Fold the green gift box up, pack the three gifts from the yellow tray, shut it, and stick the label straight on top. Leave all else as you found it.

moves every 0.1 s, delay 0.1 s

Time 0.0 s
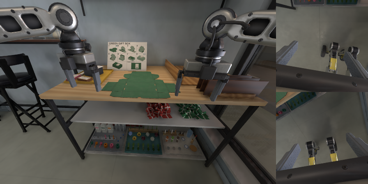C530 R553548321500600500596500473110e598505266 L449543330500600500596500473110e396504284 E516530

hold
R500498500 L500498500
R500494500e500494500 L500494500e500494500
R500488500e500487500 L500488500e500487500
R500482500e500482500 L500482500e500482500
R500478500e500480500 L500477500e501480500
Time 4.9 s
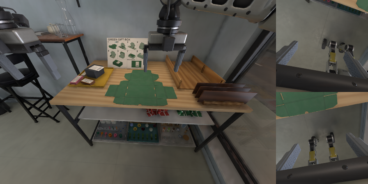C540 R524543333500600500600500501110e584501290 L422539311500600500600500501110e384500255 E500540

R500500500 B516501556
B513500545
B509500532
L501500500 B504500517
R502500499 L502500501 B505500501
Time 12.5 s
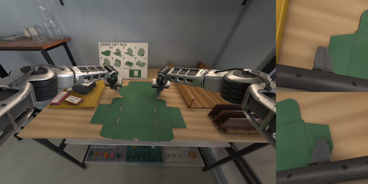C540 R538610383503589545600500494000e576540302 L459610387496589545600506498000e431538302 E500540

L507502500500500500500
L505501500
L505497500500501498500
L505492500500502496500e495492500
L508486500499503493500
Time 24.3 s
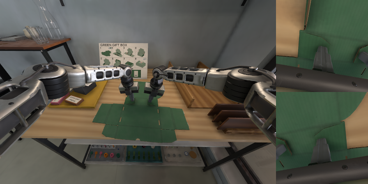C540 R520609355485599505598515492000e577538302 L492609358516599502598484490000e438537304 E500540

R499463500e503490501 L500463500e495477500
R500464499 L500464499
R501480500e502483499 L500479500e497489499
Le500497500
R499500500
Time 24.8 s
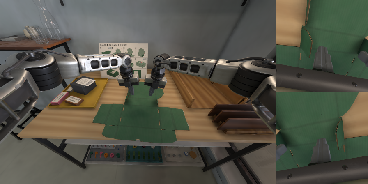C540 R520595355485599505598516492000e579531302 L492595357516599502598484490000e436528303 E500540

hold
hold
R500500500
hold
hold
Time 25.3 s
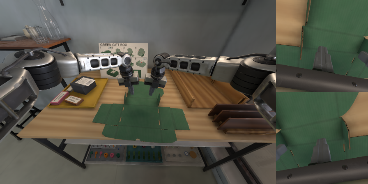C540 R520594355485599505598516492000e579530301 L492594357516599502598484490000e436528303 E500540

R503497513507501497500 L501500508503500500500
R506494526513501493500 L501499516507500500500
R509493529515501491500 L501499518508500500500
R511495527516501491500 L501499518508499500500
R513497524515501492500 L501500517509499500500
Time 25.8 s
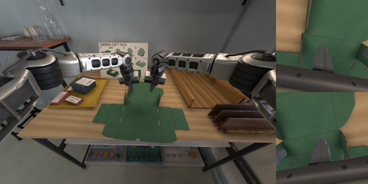C540 R522592363493598520599508493000e577528302 L493594362516598510598485489000e438528303 E500540

R517498522514502492500 L500500516509500500500
R528503522511502492500 L500500515508500500500
R539509522508503493500 L500500515508499500500
R545514518506503494500 L501500514509499500500
R544519512504503494500 L501500513509500500500
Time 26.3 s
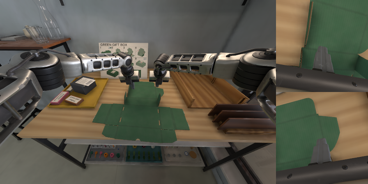C540 R536593376509590542599495489000e578527301 L493594371516595526598487488000e438528303 E500540

R538528508503502495500 L499500513508500500500
R530535505501501496500 L499501512507500500500
R516531502500501498500 L499503512506500499500e501500500
R502521501 L499504512505500499500
R491511501 L498506512503500499500
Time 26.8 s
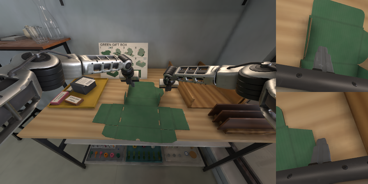C540 R553608381517588545598488486000e583535300 L493594378516591539598488487000e438529303 E500540

R486503501 L499510510502501498500
R484500501 L498512509502501498500
R485500501 L497513507502500499500
R493501500500498503500 L497512506503500499500
R501501500500497506500 L498512505
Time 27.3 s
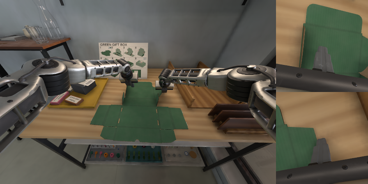C540 R547610381518587545598488485000e577537302 L492600384518588543598487485000e440534303 E500540

R504500500500498505500 L498507504
R502500500
L500500500
hold
hold
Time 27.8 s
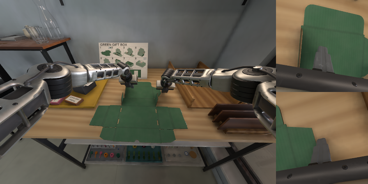C540 R547611381511588546599494489000e581537301 L491603385519587545598486485000e441536303 E500540

hold
L497511497501498500500
L494521494501495500500
L495522495
L498516498
R496501501500497500500 L500510500
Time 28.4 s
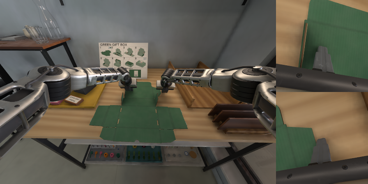C540 R547611381511588546599494488000e581537301 L489609384517587546598486489000e439539303 E500540

R492502503500495500500
R494502503500496500500 L500510499498500500500
hold
R497497501500499502500
R497492501500498503500
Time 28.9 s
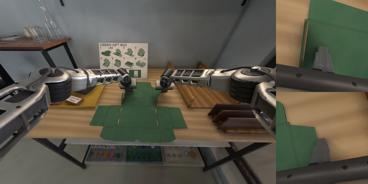C540 R546611382509588547600494493000e580537301 L489610384517587547598486489000e439539304 E500540

R494485501500497506500
R490480501500495510500
R483478501501493513500e513492496
R475479502501492514500e509494497 Le503501499
R467484502500493514500
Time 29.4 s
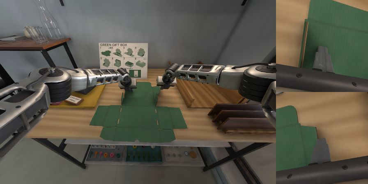C540 R543602382494588547600507500000e586534300 L489609384517587547598486489000e439539304 E500540

R462493502500494511500
R462504502500497504500
R464515501499501498500
R470524501499503495500
R479530501499503494500
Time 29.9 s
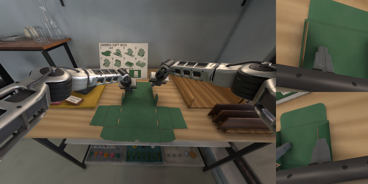C540 R524598383479586547598520507000e579535302 L489610384518587547598486489000e440539304 E500540

R490530501
R495524501499501498500
R498514500
hold
hold
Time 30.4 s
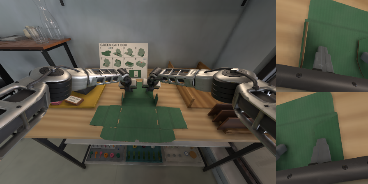C540 R518609383486587548599514504000e569540304 L489610384517587547598486489000e440539304 E500540

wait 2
R499502500 L500507499
R499490500 L500493499
R499475498499500499500 L500477497498499502500
R499466490496502496500 L500463489496497505500
R499470481493503493500 L501463481494497507500
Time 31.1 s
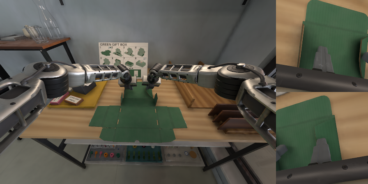C540 R518601382488588546599512503000e570536303 L489603382515588545599488491000e439535303 E500540

R499483486495502495500 L500478487495498505500
R500495495498501498500
L500501499
hold
hold
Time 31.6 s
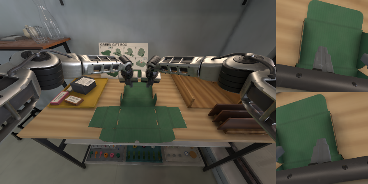C540 R518595377494591541600506500000e570530304 L489595378509591540600493494000e438528303 E500540

L500500501
hold
R499498498499500500540 L499500496e498495500
R497490487494499502540 L492500477495501499500e482488497
R495482475490497503540 L485500458490503499500
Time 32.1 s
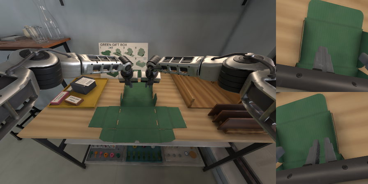C540 R517595376494592539600507500028e570530303 L489595376509592539600493493000e438527303 E500540

R497485467488497503540 L483500448488504498500
R499494463486498502540 L486500446488503498500
R501499461486499502530 L489500446487503498500e471491489
R502501461487500501500 L492500445487504499500
R501502463487500500500 L496501444489507501500
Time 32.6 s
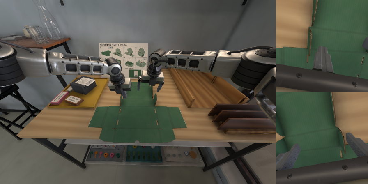C540 R517589357489598517599511501110e577526302 L481595348514597518599488489000e419521298 E500540

R498504466485500499500e503499498 L500502444491510503500
R495509470484500498500e493502502 L504504445493512506500
R492512474485499497500 L508506445495515508500
R490516478485499497500 L510509445496516509500e514493505
R489519482485500497500 L510510446496516508500e520496507
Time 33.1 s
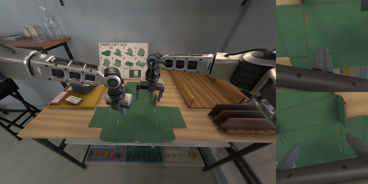C540 R514594340492599489600508499110e576527302 L484597317506600503595495469000e415518295 E500540

R490523486485500496500 L509512447496516505500e514499506
R492525490486499496500 L508515448495516501500e512506506
R494527494488499497500 L507518453494516499500e510511506
R496527497490499497500 L506521461495516499500
R499523498494499498500 L504521478496511500500
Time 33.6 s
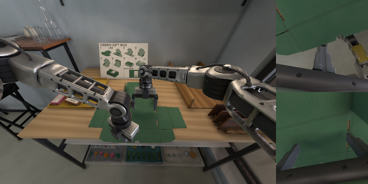C540 R510607334499593464600501499110e562537304 L488606290500600494581496442000e423519299 E500540

R500516499 L502518495498505500500
R500510498 L501510507
R500510497 L500504511
R500510496 L500500509
hold
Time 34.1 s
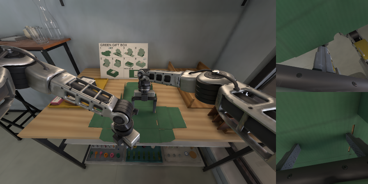C540 R510611334500592461600500500110e557542304 L489612289500600491576494436000e425525301 E500540

L500496504501500500500
L500492504503500500500
L500487506508500499500
L500484508512500498500
L500482511515500496500
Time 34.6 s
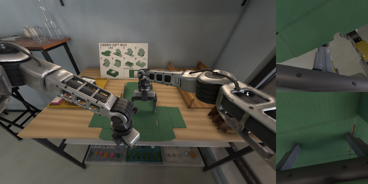C540 R510610334500592462600500499110e558541304 L489608289501600498576498435000e425522300 E500540

L500481515517500493500
L500482520517498491500e485485492
L501483523516496490500
L501486528514493489500
L500490533511491487500
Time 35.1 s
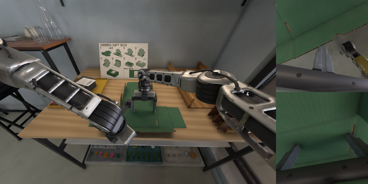C540 R510611334500593462600500499110e558542305 L489599296514596526579505438000e419516297 E500540

L500496534507490486500
L500501533504490486500
L500506531499489487500
L499511529495488488500e488512494
L499515525492488491500e495510498
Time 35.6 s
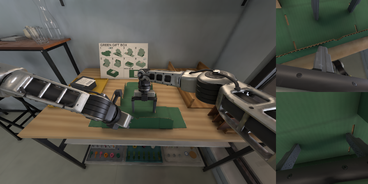C540 R510611334500592462600500499110e558541304 L490599312532588536588487454000e406522292 E500540

L498517521489488494500
L498519516488490496500
L498521514489492499500
L497520513493495501500
hold
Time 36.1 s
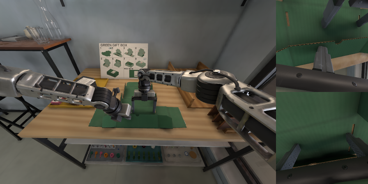C540 R510610334500593463600500499110e558541305 L490604320536590525592471472000e406526293 E500540

L497515509499498501500
hold
hold
hold
hold
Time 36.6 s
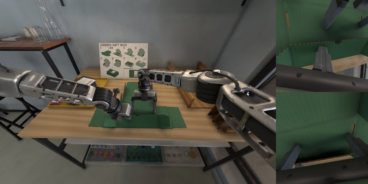C540 R510610334500593462600500499110e558541305 L490605321536590525592471473000e406526292 E500540

L497508506
hold
hold
hold
hold
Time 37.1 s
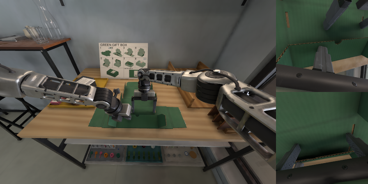C540 R509610334500592462600500499110e558541305 L490606321536590524592471473000e406527293 E500540

hold
hold
hold
hold
hold
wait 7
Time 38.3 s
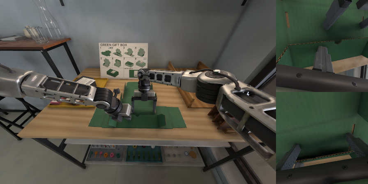C540 R509610334500592462600500499110e558541305 L490606321536590524592471473000e407527293 E500540

hold
L492485501499496503500
L487465495498493506500e495473493
R502510497 L482463483499491509500e497469492
L481473467498491512500e498472493
L475484461495491512500e498480492
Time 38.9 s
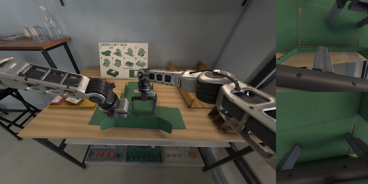C540 R509610334500592462600500499110e558541304 L484594314524594525596479483000e405518290 E500540

L471495461493491512500e495486492
L468510468496491512500
L468522479501492511500
L474529496506496506500
L482531510510499502500
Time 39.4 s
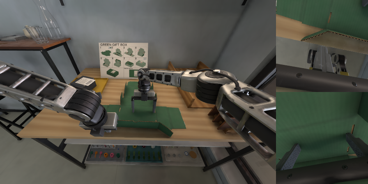C540 R509610334500592462600500499110e558541304 L469597298501597523600499499000e403513287 E500540

L486527518511500500500e491526498
L489520523509500500500e487525495
L493512527503500499500e491513495
L500507530497501497500e497500498
L508503528491502494500
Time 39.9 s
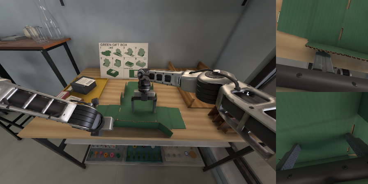C540 R509610334500592462600500499110e558541304 L463609310502594535600498499000e398525285 E500540

L515501524487503491500
L521500518485502491500
L524500511484501492500
L527500504484501494500
L528499498483501496500
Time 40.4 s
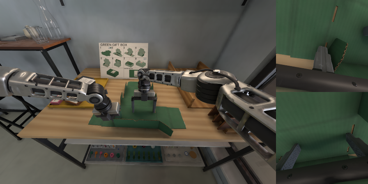C540 R509610334500592462600500499110e558541304 L472609319517598510599483498000e402524289 E500540

L526499490482500498500
L519499487485500498500e517503510
L498500498497500500500e500498500
L476499511508500503500e484492490
L462496509508500503500
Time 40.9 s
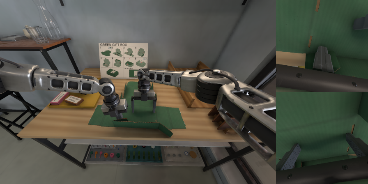C540 R509611334500592461600500499110e557542304 L478609317519598491598481501000e409527294 E500540

L461489504504500501500
L471473508503500501500
R502508497 L485461515503500502500
R502499497502500500500 L498468520502500503500
R504488497504500500500 L506481522501500504500e515489510
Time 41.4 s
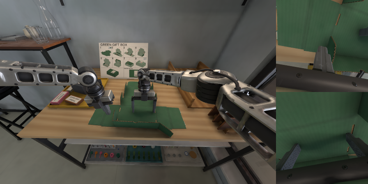C540 R509610333500592462600500499110e558541304 L464595323516599500599484500000e398520284 E500540

R508474497509499500500 L510487523500500504500e521490514
R510467494512499500500 L509489521500500503500e520493513
R507478494508500500500 L505494512500500502500
hold
R500500500500500500500 L500501501
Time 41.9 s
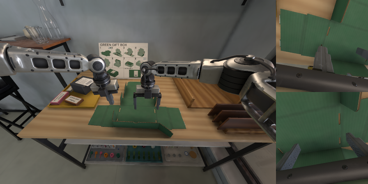C540 R513599331500597476600500500110e570531304 L467590332511599500599489500000e406516290 E500540

hold
hold
R498484490505502500460 L506501517500501503540
R496470479511503500460 L512501534500502506540
R497473471514502500460 L513500540500503507539
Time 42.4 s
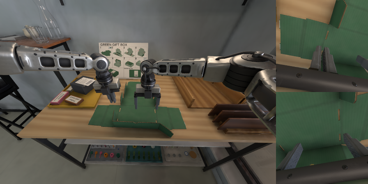C540 R512594328500598481600500498083e573529303 L469590337508600500600492499022e409516292 E500540

R498484464514502499475 L510502540501502506500
R498491460514501499500e512478492 L506510535501501504500e534510514
R498497458514500499500 L503517528
R498506461512500500500 L501519517
R498514468509500500500 L500520506
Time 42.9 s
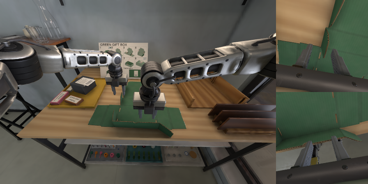C540 R511588307501600509600500496045e581516299 L472595356500600500600500496045e428522301 E500540

R499522481506500500500 L500519501
R499526493503500500500 L500517500
R500518499 L501510500
L500504500
hold
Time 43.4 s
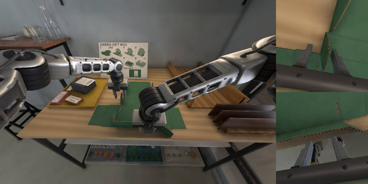C540 R511598300500599517600500496045e578519300 L473603356500600500600500496045e430527302 E500540

hold
L500500500500500500460
L500500500500500500460
L500500500500500500472
hold
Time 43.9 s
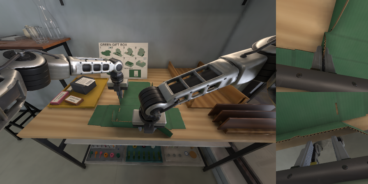C540 R511597300500599517600500496045e578519301 L473603356500600500600500496003e430527302 E500540

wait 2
R500501501
R500501506
R501501512
R501500515 L500499499504500500500
R501500514 L500497498509500500500
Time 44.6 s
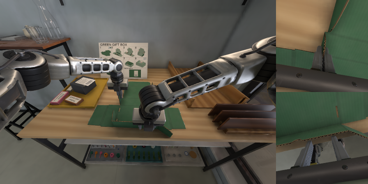C540 R511598303500599517600500496045e579519300 L473603356500600500600500496002e430527302 E500540

R500500509 L500497496510500499500e486485495
R500499502 L500497496510501499500e486486494
R500492495 L500497496511501499500
R501483491 L499497495512501500500
R505472497495500500500 L499497495513501500500
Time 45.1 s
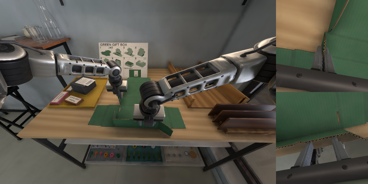C540 R511596306500599517600500496045e579519300 L473601354501598519600500496002e422521299 E500540

R512465508489500500500 L500498496513501499500
R517471524490500500500 L500499496513500499500
R519482536493500500500 L499499496513500500500
R519490542495500500500e510501496 L500499495513500500500
R519495544496500500500e503502499 L500499495513500499500e487508496
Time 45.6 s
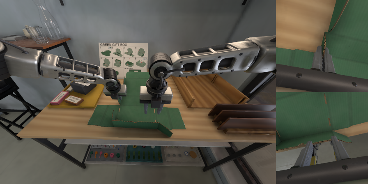C540 R518582314500600504600500496045e587515296 L472600352502591542600500496002e417517296 E500540

R518499545497500500500 L500499496513500499500
R516502545496500500500 L499499496513500499500
R514506545496500500500 L500499495513500500500
R512510542496500500500 L500500495512500500500
R507517525 L500500497508500499500
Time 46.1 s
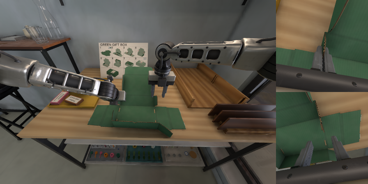C540 R527582339499600495600500496045e585519298 L472599349502579562600500496002e412521294 E500540

R501522507
R499523499
R499521498 L500501501500500500500
R499520498
R499517498
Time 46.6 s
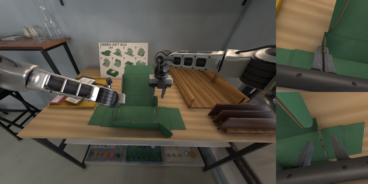C540 R529592345499600493600500496045e581525300 L472599348503575566600500496002e411522294 E500540

R499510499
R500503500
hold
hold
R500500500500500500460
R500500500500500500460
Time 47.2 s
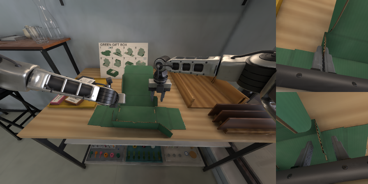C540 R529597344500600493600500496045e581528301 L472599348503575566600500496002e411522294 E500540

R500500500500500500473
hold
hold
hold
L498500501501499501540
L498500501501499501540
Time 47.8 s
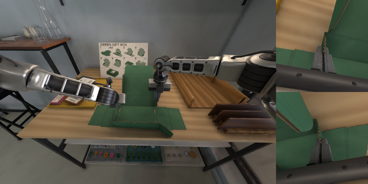C540 R528597344499600493600501496002e581528301 L473599348504575566600499495002e411522294 E500540

L498500500501500500540
L500500499501500500525
hold
hold
L500493495
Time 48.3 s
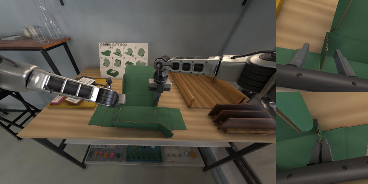C540 R529597344499600492600500496002e581528301 L472599348503574567600500496060e411522294 E500540

L499481484
L497474477499502500500e488480489
L496475475497506501500
R500501499505500499500 L492478476495510503500
R500501496512500499500 L486480476493513504500
